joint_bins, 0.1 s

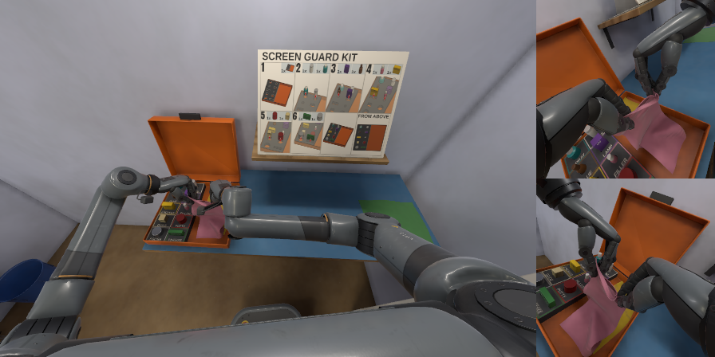R joints 40 21 -72 102 3 -61 84, 497 156 165, 7 34 -94, 96 24 15, 0, tips 16 38 125, 24 52 125, 6 51 126, -13 48 121. L joints 6 37 1 88 -104 73 142, 517 239 161, -12 -27 -95, -78 62 -8, 0, tips 17 -36 125, 24 -51 125, 6 -50 126, -13 -47 121. Torso joints 768. Base. Head -5 50. Camera 127 -6 718, 64 -6 -77, -9 -100 0

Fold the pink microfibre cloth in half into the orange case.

128 126 128 121 125 133 129 0 128 128 128 128 128 128 128 128 128 128 128 128 131 126 126 121 128 125 123 0 128 128 128 128 128 128 128 128 128 128 128 128 128 128 128 128 128 128
